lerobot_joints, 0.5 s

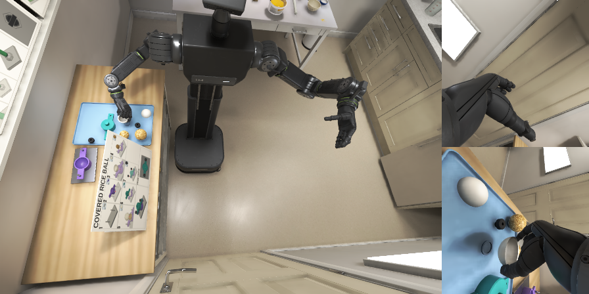R joints -54 8 51 103 96 -62 -135, 123 -462 75, 43 -31 -85, 58 81 0, 35, tips 13 6 104, 13 71 105, 5 37 60, -8 34 53, -18 33 48. L joints 2 58 44 121 92 -62 88, 448 369 603, 48 -88 -2, -86 -47 19, 81, tips 13 10 103, 18 -89 104, 3 -89 105, -11 -90 102, -24 -88 86. Torso joints 923. Base. Camera 730 -113 1161, -37 16 -92, 5 99 15
{"right_j1.pos": -54.0, "right_j2.pos": 7.9, "right_j3.pos": 50.6, "right_j4.pos": 102.8, "right_j5.pos": 96.0, "right_j6.pos": -61.7, "right_j7.pos": -135.3, "right_grip.pos": 44, "right_thumb_x.pos": 12.6, "right_thumb_y.pos": 6.0, "right_thumb_z.pos": 104.3, "right_index_x.pos": 12.8, "right_index_y.pos": 71.3, "right_index_z.pos": 105.3, "right_middle_x.pos": 5.3, "right_middle_y.pos": 36.8, "right_middle_z.pos": 60.0, "right_ring_x.pos": -8.4, "right_ring_y.pos": 33.7, "right_ring_z.pos": 53.1, "right_little_x.pos": -17.9, "right_little_y.pos": 32.6, "right_little_z.pos": 48.1, "left_j1.pos": 1.6, "left_j2.pos": 57.7, "left_j3.pos": 44.4, "left_j4.pos": 120.6, "left_j5.pos": 92.2, "left_j6.pos": -62.0, "left_j7.pos": 88.2, "left_grip.pos": 100, "left_thumb_x.pos": 12.6, "left_thumb_y.pos": 10.3, "left_thumb_z.pos": 103.3, "left_index_x.pos": 17.8, "left_index_y.pos": -89.0, "left_index_z.pos": 104.3, "left_middle_x.pos": 3.3, "left_middle_y.pos": -89.5, "left_middle_z.pos": 105.3, "left_ring_x.pos": -10.6, "left_ring_y.pos": -90.1, "left_ring_z.pos": 102.1, "left_little_x.pos": -23.7, "left_little_y.pos": -87.9, "left_little_z.pos": 85.8, "t1.pos": 923.0, "forward.pos": 0.0, "left.pos": 0.0, "turn_left.pos": 0.0}

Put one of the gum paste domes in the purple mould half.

{"right_j1.pos": -47.0, "right_j2.pos": 20.6, "right_j3.pos": 53.9, "right_j4.pos": 97.6, "right_j5.pos": 91.5, "right_j6.pos": -56.0, "right_j7.pos": -114.4, "right_grip.pos": 40, "right_thumb_x.pos": 12.6, "right_thumb_y.pos": 8.4, "right_thumb_z.pos": 104.3, "right_index_x.pos": 12.9, "right_index_y.pos": 69.0, "right_index_z.pos": 105.3, "right_middle_x.pos": 5.3, "right_middle_y.pos": 36.7, "right_middle_z.pos": 60.5, "right_ring_x.pos": -8.5, "right_ring_y.pos": 33.8, "right_ring_z.pos": 53.8, "right_little_x.pos": -17.7, "right_little_y.pos": 32.6, "right_little_z.pos": 48.1, "left_j1.pos": 1.6, "left_j2.pos": 57.6, "left_j3.pos": 44.4, "left_j4.pos": 120.5, "left_j5.pos": 92.3, "left_j6.pos": -62.1, "left_j7.pos": 88.1, "left_grip.pos": 100, "left_thumb_x.pos": 12.6, "left_thumb_y.pos": 10.3, "left_thumb_z.pos": 103.3, "left_index_x.pos": 17.8, "left_index_y.pos": -89.0, "left_index_z.pos": 104.3, "left_middle_x.pos": 3.3, "left_middle_y.pos": -89.5, "left_middle_z.pos": 105.3, "left_ring_x.pos": -10.6, "left_ring_y.pos": -90.1, "left_ring_z.pos": 102.1, "left_little_x.pos": -23.7, "left_little_y.pos": -87.8, "left_little_z.pos": 85.8, "t1.pos": 923.0, "forward.pos": -0.1, "left.pos": 0.0, "turn_left.pos": 0.0}
